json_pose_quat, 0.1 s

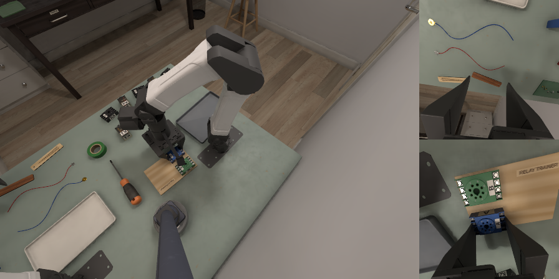R 159 -153 18, 1 0 -100, 9 100 0, 60. L 398 297 120, 8 0 -100, 1 100 0, 75. Camera -116 -47 626, 32 -34 -88, -73 -68 0
{"right": {"position": [0.159, -0.153, 0.018], "rotation": [0.003, 0.047, 0.999, 0.001], "gripper": 0.060}, "left": {"position": [0.398, 0.297, 0.120], "rotation": [0.040, 0.004, 0.999, 0.001], "gripper": 0.075}}

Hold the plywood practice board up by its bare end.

{"right": {"position": [0.157, -0.155, 0.026], "rotation": [-0.002, 0.046, 0.999, -0.005], "gripper": 0.049}, "left": {"position": [0.395, 0.289, 0.124], "rotation": [0.041, 0.003, 0.999, -0.016], "gripper": 0.068}}
